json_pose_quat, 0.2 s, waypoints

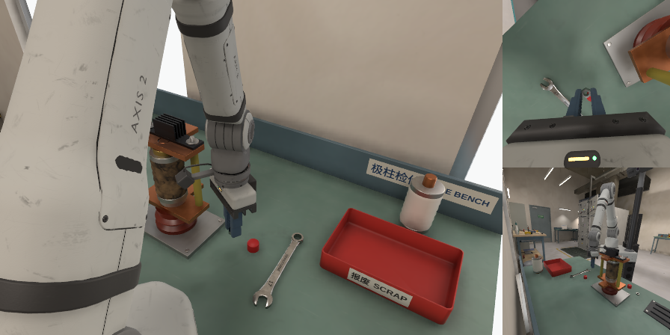R 282 363 100, -1 -1 -100, -18 98 -1, 16. Base. Camera 162 -135 594, 25 79 -56, 95 -30 0
{"arm": {"position": [0.282, 0.363, 0.100], "rotation": [0.003, 0.092, -0.996, 0.005], "gripper": 0.016}, "base": [0.000, 0.000, 0.000]}

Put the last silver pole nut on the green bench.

{"arm": {"position": [0.278, 0.355, 0.048], "rotation": [0.000, 0.019, -1.000, 0.001], "gripper": 0.000}}
